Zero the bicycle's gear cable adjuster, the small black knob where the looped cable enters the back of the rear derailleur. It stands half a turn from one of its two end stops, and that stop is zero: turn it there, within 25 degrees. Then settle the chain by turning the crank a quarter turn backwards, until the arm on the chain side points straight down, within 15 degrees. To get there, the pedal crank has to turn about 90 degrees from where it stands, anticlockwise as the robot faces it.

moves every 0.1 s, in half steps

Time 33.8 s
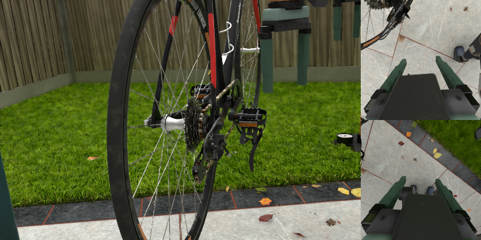C517 R622536548500600500586500552080e689486569 L545545428501600500585500552080e590440396

hold
R500506500 L500506500
R500518500e500518500 L500518500e500518500
R500528500e500530500 L500528500e503530499
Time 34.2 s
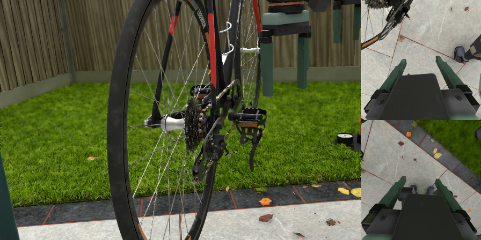C517 R622538548500600500586500552080e689487569 L545547428500600500585500552080e590441396

R500526500e500530500 L500526500e503530499
R500512500 L500512500
L500504500
hold
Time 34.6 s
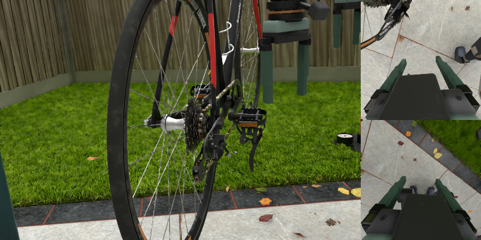C517 R622542548500600500586500552080e689491569 L545550428500600500585500552080e590445396

hold
hold
L495504502497506505500
L489506503493514512489
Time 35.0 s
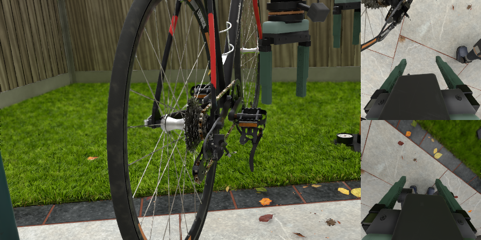C517 R622542548500600500586500552080e689491569 L545550428499600499586501551080e590445396

L486508504491522520500
L485510503489524524483
L488510500488526523500
L489510499488526523491
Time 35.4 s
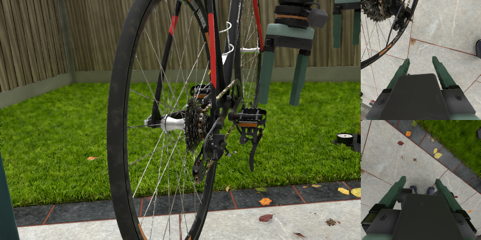C517 R622542548500600500586500552080e689491569 L542553429480598492593522531057e589443398

L488510498489526524500
L485514499488526523492
L481520501487528525500
L474524502487528525493
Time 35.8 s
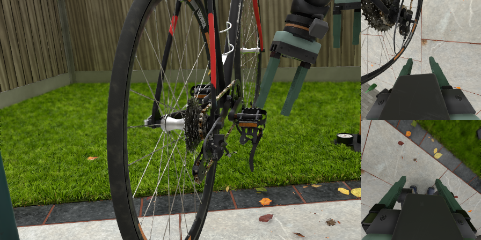C517 R622542548500600500586500552080e689491569 L538557429461592489591540510040e587444399

L466528504486528522500
L458534509486528522494
L452538513486526522500
L446542516485528524492
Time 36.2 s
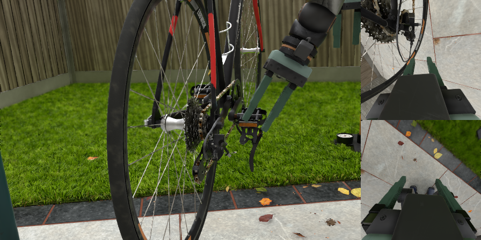C517 R622542548500600500586500552080e689491569 L529565431445583489583554486027e580455400

L442544519485528524500
L440546522486526522500
L448540520489522517500
L463528514492516511500
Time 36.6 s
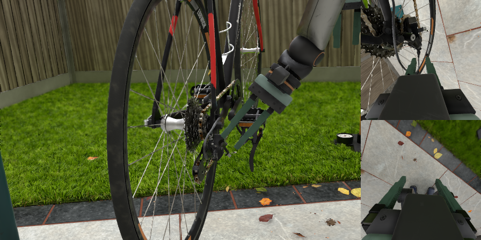C517 R622542548500600500586500552080e689491569 L517574435432573493571562467024e573467405

L480514507496508507500
hold
hold
hold
L500500500
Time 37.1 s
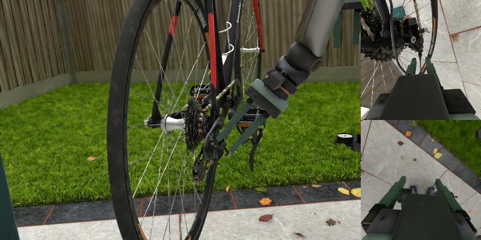C517 R622542548500600500586500552080e689491569 L516575435431572493569563464024e571470406

L493506501498498495500
L480516498496496486500
L474522497497496485500
L478524499497496485500
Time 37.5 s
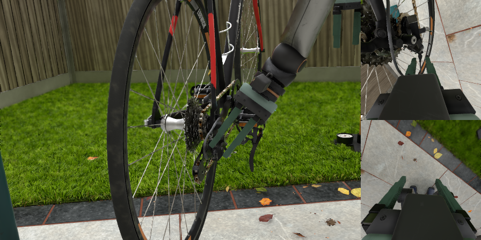C517 R622542548500600500586500552080e689491569 L511579435438578490575556465024e570472407

L482520499498496487500
L487516500498498492500
L492510498
L496506498
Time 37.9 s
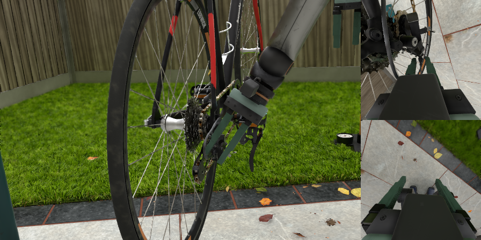C517 R622542548500600500586500552080e689491569 L509582434442580488578552465024e569475409

hold
L500500500
L500498500500498500476
hold
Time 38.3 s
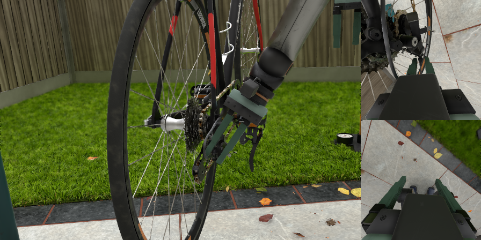C517 R622542548500600500586500552080e689491569 L509582434442580488578552466019e569475409

hold
hold
hold
hold
L500500500501504507500
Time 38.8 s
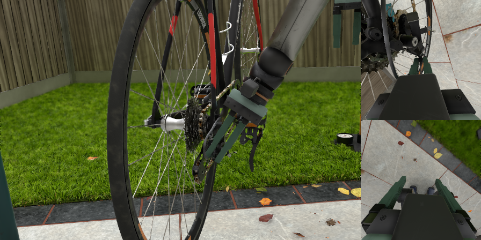C517 R622542548500600500586500552080e689491569 L509582434441580488578552466012e569475409

L498500499505508521500
L498500499508510532500
L498500499507510533500
L498500499507510533500
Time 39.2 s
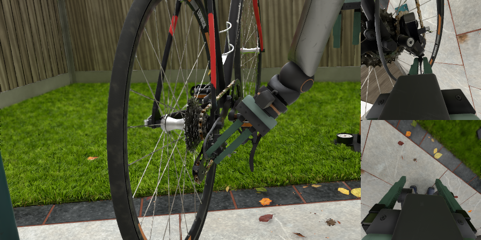C517 R622542548500600500586500552080e689491569 L508581435424564497561571464012e569477410

L497500501507510533500
L497498501507510533500
L497498501507512533500
L497498501509512534500
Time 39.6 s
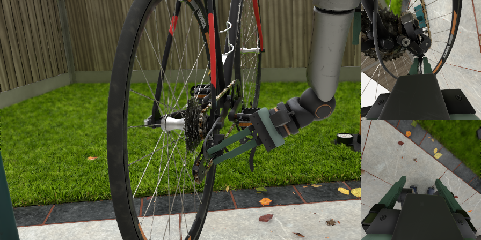C517 R622542548500600500586500552080e689491569 L508581435410542508537586465012e567485413

L497498501507510533500
L497498501507510533500
L497498501507510533500
L497498501507510533500
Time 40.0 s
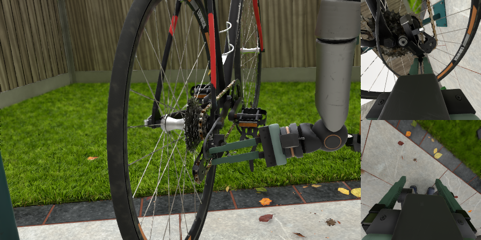C517 R622542548500600500586500552080e689491569 L508581435403517517511594468012e568497417

L497496501508510536500
L498496499507510533500e517570527
L498496499507510533500
R500500500 L500496500505508528500
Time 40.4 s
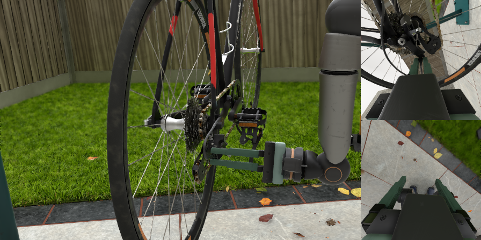C517 R622542548500600500586500552080e689492569 L508580435403493525487596474012e572513423

hold
hold
hold
L500498500499498502511
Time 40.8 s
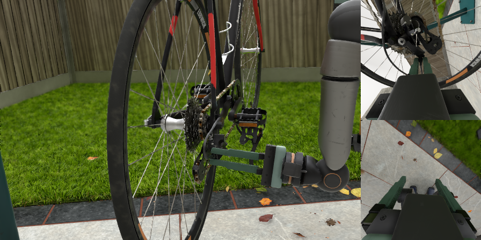C517 R622542548500600500586500552080e689492569 L508580435404488526481595475012e574516424

L501500498498498499500
L499502497497496485500
L498504499493492471500
L500502500490490467500
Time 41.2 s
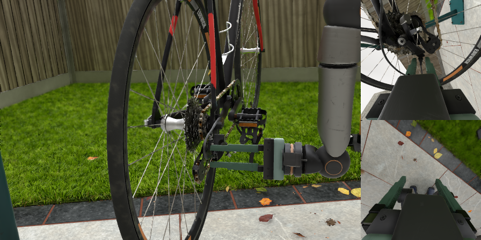C517 R622542548500600500586500552080e689492569 L508580435403499523492596472023e571509421

L500504500491488466500
L500504500492488464500
L500502500491490466500
L501502498491490466500
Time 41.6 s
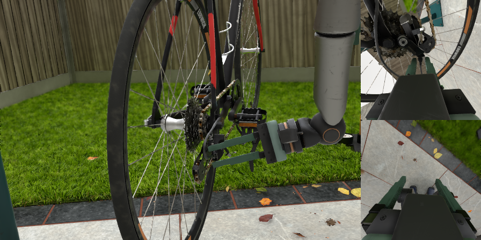C517 R622542548500600500586500552080e689492569 L508581435404525514520592466023e567495416

L500502500491490466500
L500502500491490466500
L501502498491490466500
L501502498492490464500
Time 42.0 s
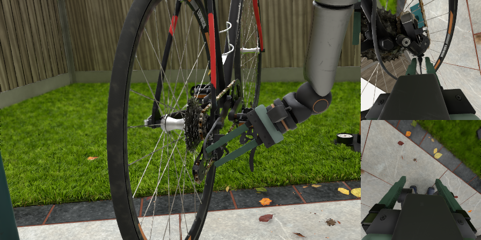C517 R622542548500600500586500552080e689492569 L508581435415553503549579463023e568483412

L501502498492490464500
L501502498491488466500
L501502498491488466500
L501502498491490466500
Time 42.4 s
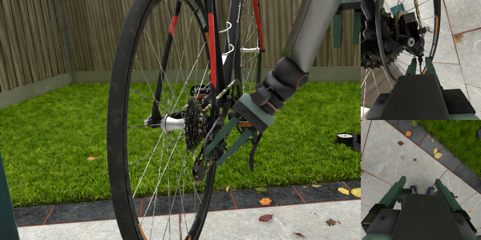C517 R622542548500600500586500552080e689492569 L509582434432573492570562465023e569476409

L501500498492490468500
L504502502495494479500
hold
hold
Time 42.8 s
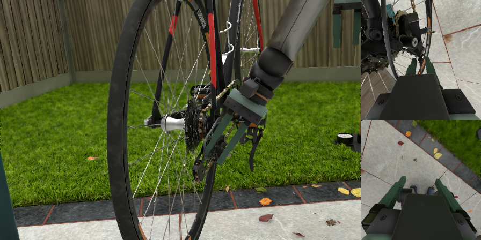C517 R622542548500600500586500552080e689492569 L509582435442581488579551466023e569475409

L501500498500500500477
hold
hold
hold
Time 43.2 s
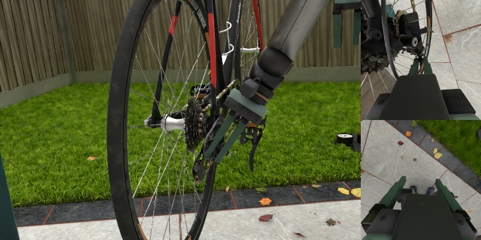C517 R622542548500600500586500552080e689492569 L509582435442581488579552466012e569475409

L500502500501500503500
L498500499503504515500
L498500499505508528500
L498500499507510533500
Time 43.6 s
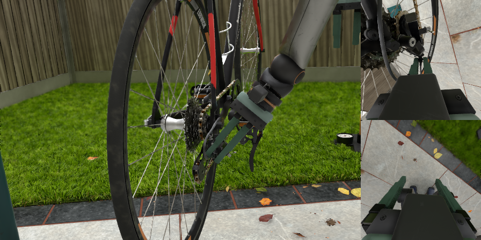C517 R622542548500600500586500552080e689492569 L509581435430571494568564464012e569476409

L498500499507510533500
L498500499507510533500
L498500499507510533500
L498500499507510533500
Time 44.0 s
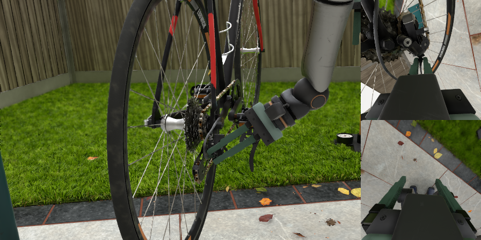C517 R622542548500600500586500552080e689492569 L508581435414551504546581464012e568481411

L498500499505510532500
L498500499505510532500
L498498499507510533500
L498498499507510533500
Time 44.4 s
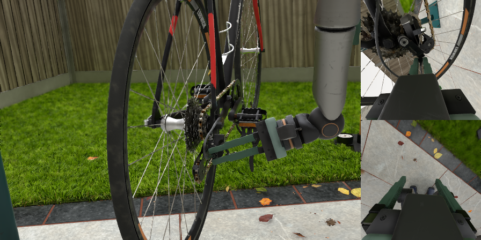C517 R622542548500600500586500552080e689492569 L508581435405527515521592467012e567492415

L498498499506510535500
L498498499506508535500
L498498499506508535500e518570530
L498498499507510533500
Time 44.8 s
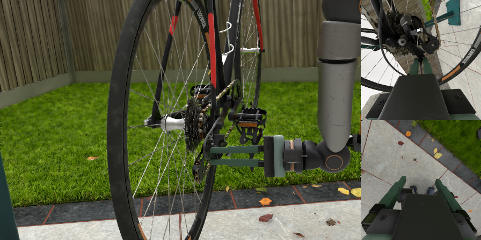C517 R622542548500600500586500552080e689491569 L508580435403500523493596472012e570507421

L499498497506508531500
L499498497503504520500
hold
L499500497
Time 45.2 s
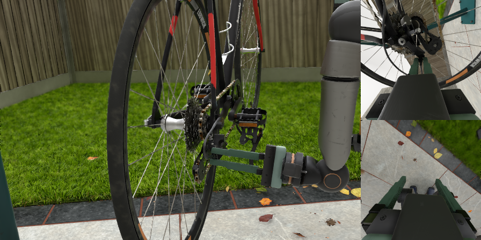C517 R622542548500600500586500552080e689491569 L508580435404488527481595475012e574517424

hold
L499500497498498499511
hold
L500500500499500502500
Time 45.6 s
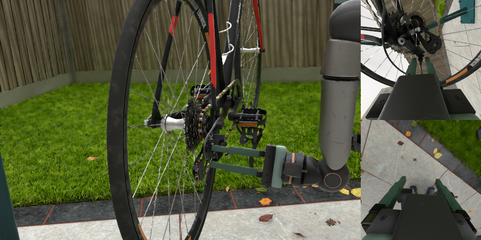C517 R622542548500600500586500552080e689491569 L508580435404488526481595475023e574516424

hold
L500500500499498497500
L500502500497494485500
L498502499493492471500
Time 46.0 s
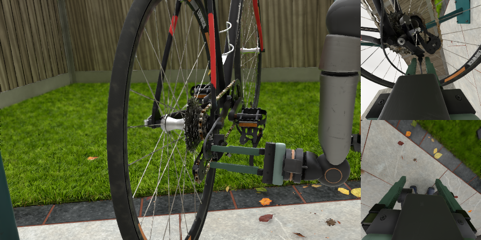C517 R622542548500600500586500552080e689491569 L508580435403492524486595474023e573514423

L498502499491490466500
L500502500491490466500
L500502500491490466500
L500502500491490466500
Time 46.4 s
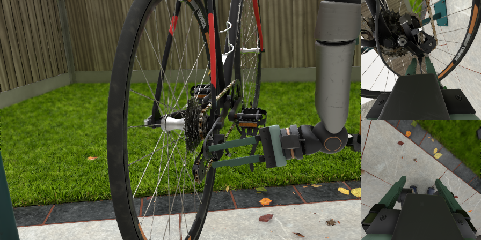C517 R622542548500600500586500552080e689491569 L508581435404522515516593467023e568498418

L500502500491490466500
L500502500491490466500
L501502498491488466500
L501502498491488466500
